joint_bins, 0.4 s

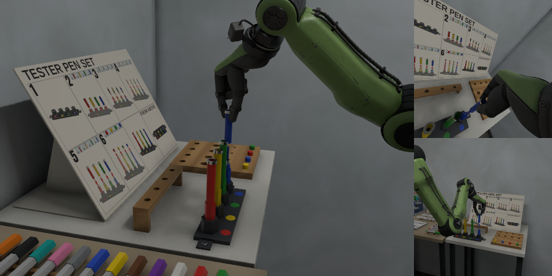R joints 9 25 126 -106 43, 462 -311 1029, 2 -1 -100, 76 -65 2, 2, tips 15 35 125, 16 59 125, 6 44 64, -10 42 58. Torso joints 812. Camera 269 366 1208, 31 -90 -31, -94 -34 3

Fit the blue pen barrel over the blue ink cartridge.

121 127 124 140 127 0 128 128 128 128 128 128 128 128 128 128 128 128 128
